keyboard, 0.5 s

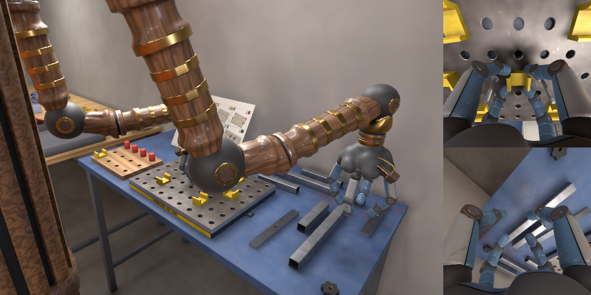R 363 449 665, 0 100 0, -74 0 67, 59, tips 0 -40 179, 39 0 179, 0 40 179, -40 0 179. L -71 550 983, -2 100 1, -100 -2 -5, 45, tips 0 32 179, 31 1 178, 0 -32 178, -32 -1 178. Base. Camera 1454, 0 39 92, 100 -1 0

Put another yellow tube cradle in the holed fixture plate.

L> f1 z13 thumb 1 17 4 index 18 5 4 middle -6 -17 4 ring -19 -7 5
